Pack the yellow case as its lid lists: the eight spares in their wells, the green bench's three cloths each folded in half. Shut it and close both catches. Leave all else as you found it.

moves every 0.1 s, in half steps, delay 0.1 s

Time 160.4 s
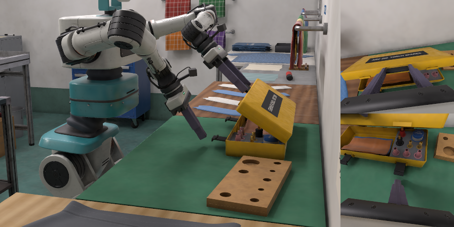C514 R524614616553585505482517403000e470523549 L561580640568570480472500404080e534522726

L473534508
L474536507
L476538506
L478540506
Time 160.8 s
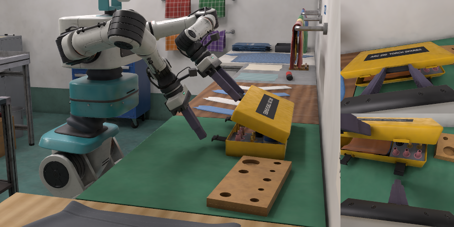C514 R524614617553585505482517403000e470523549 L556588642568570480472500404080e535525724

L480538504
L483538505
L484536503
L487530503
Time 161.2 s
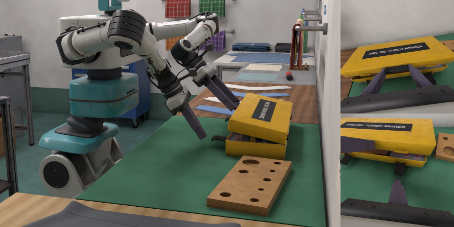C514 R524614616553585505482517403000e470523549 L553596643569570480472500404080e536530723

L491520502
L493510501
hold
hold
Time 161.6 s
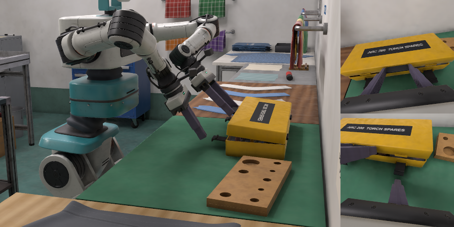C514 R524614616553585505482517403000e470523549 L553599643569570480472500404080e536531722

hold
L496506501
L496512501
L497514500
L497514500
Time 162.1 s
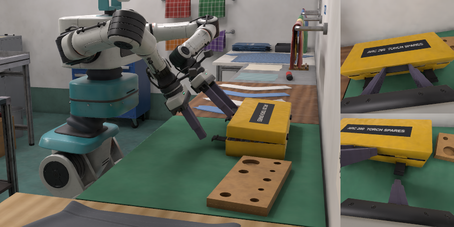C514 R524614617553585505482517403000e470523549 L552601643568570480472500404080e536532722

L499512498
L500510500
L500508500
L500508500
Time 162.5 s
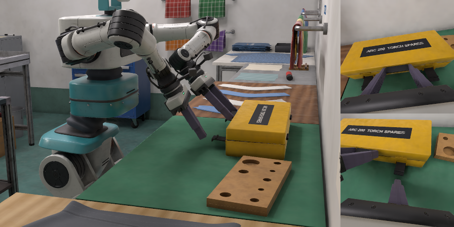C514 R524614617553585505482517403000e470523549 L552603643568570480472500404080e536533722

hold
hold
R503504500
R504508499
R507514499e504502499
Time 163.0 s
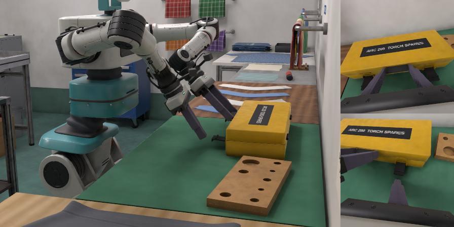C514 R525615617553585505482517403000e470523549 L552603643568570480472500404080e536534722

R510516499502498499500e504504502
R510514499e504508502
R509514498
R511508498
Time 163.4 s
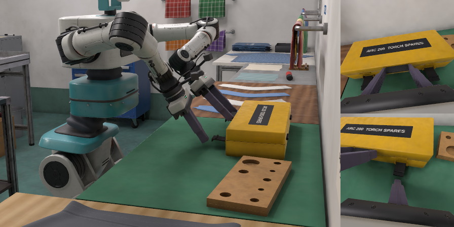C514 R526618616553585506483518403000e471525549 L552603643568570480472500404080e536533722

R511504498
R510500496
R509500498
R509500498
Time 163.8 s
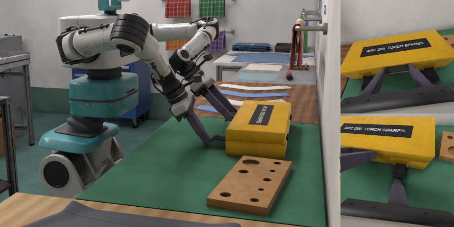C514 R529619616553585506483518403000e472525549 L552603643568570480472500404080e536534722

hold
R502500499
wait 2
R502498499
R502496499501500502500
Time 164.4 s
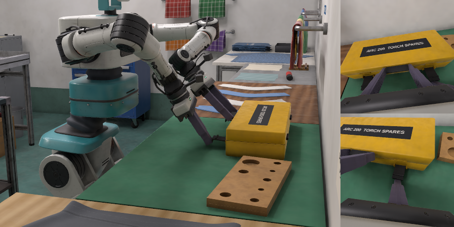C514 R530618616553585506483518403000e472525549 L552603643568570480472500404080e536534722

R504494499
R504490499
R506486498
R507482496
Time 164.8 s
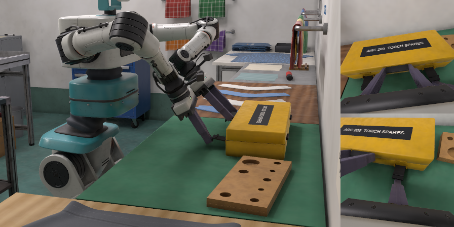C514 R530617616552585507483519403000e471523549 L552603643568570480472500404080e536534722

R510480496
R513480497
R513480497
R514478495
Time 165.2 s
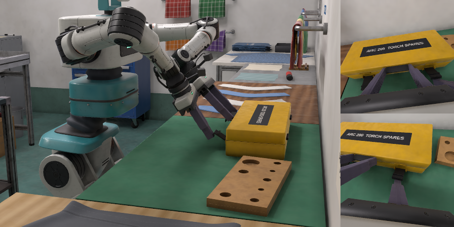C514 R531613615552585507483519403000e470520549 L552603643568570480472500404080e536534722

R517482495
R517484495
R517486495
R519488494
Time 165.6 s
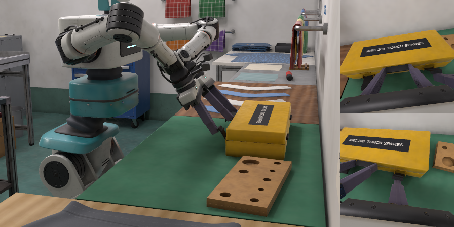C514 R535608614552585507483519403000e469518549 L552603643568570480472500404080e536534722

R519490494
R517492495
R514492495
R513494497
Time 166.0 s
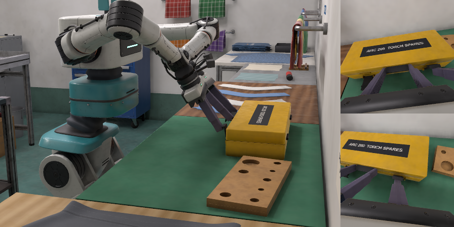C514 R539606613552585507482519403000e469517550 L552603643568570480472500404080e536534722

R510496496
R507498496
R510496496e502492506
R512496495
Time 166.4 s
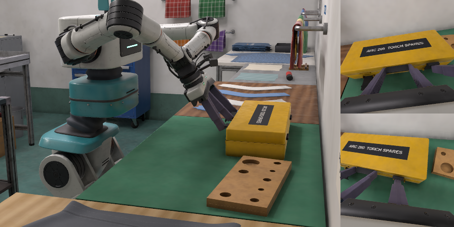C514 R540606613552585507483519403000e469516550 L552603643568570480472500404080e536534722

hold
hold
hold
R507496496
R502498499498502494500
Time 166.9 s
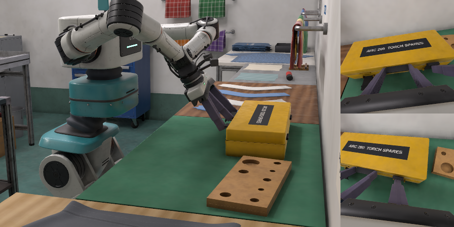C514 R540606613551586507483519403000e469515551 L552603643568570480472500404080e536534722

R494498500
R484496503497502497500
R473490505495504504500
R470480508494504508500
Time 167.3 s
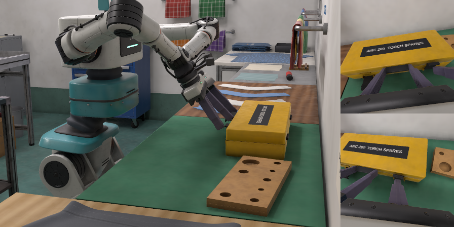C514 R536604613553585504481517403000e469514551 L552603643568570480472500404080e536533722

R470470508494504511500
R470470505492506512500
R474476504494504511500
R483484505497502508500
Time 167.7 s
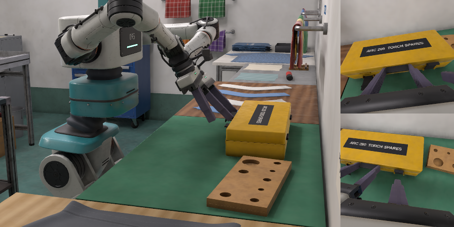C514 R530598615546589498477510403000e469508554 L552603643568570480472500404080e536534722

R492494499
hold
R500500500
hold
L500504500500500500514
hold
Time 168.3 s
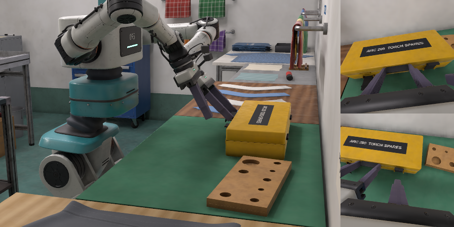C514 R529597615544590497476509403000e469507555 L552603643568570480472500404080e536534722

hold
hold
hold
L502498499
hold
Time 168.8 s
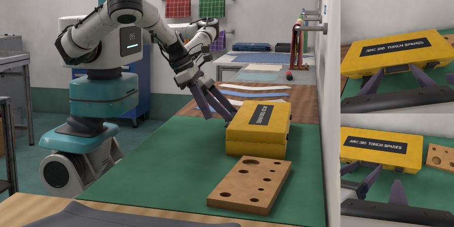C514 R529597615544590497476509403000e469507555 L552603643568570480472500404094e536534722

hold
hold
L496496501
L491492502
L487486503
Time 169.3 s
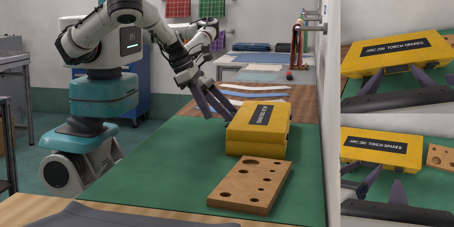C514 R529597615544590497476509403000e469507555 L551603643568570480472500404094e536533722

L486484505
L484484506
L484484506
L487486503
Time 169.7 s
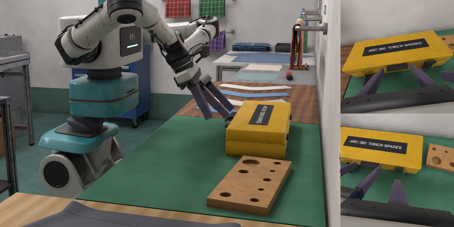C514 R529597615544590497476509403000e469507555 L548599644568570480472500404094e536531722

L493492501
L496496501
hold
L500500500
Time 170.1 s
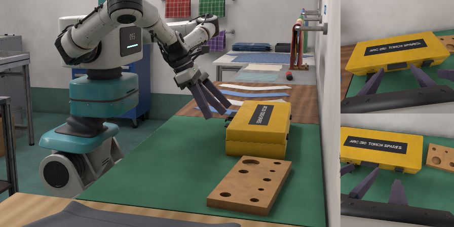C514 R529597615544590497476509403000e469507555 L547597645568570480472500404094e536530722

hold
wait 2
L499504514501500504492
L498508534502500506500
L497510551502500509500
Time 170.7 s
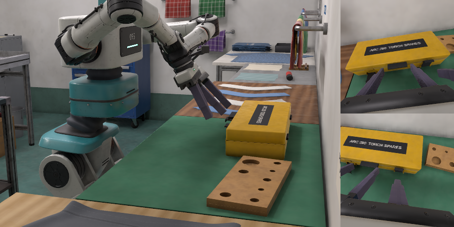C514 R529597615544590497476509403000e469507555 L546598647567572480472500404094e536530725

L496514562503500513500
L497516566505500514492
L497516566505500514500
L496520565503498513492
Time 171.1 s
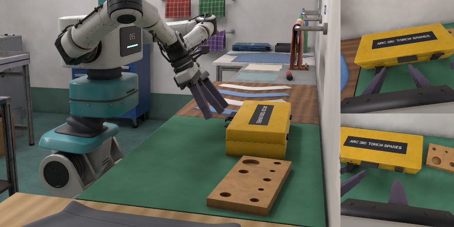C514 R529597615544590497476509403000e469507554 L546601660560578482471500404078e534531741

L496526559505498512500
L498530547504500510492
L498532534502500509500
L498536528504500507492
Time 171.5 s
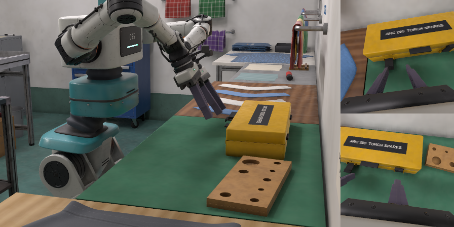C514 R529597615544590497476509403000e469507554 L545607672553583484472500404062e531533753

L498536525502500506500
L499534523502500506492
L499532520502500506500
L500524516501500504492
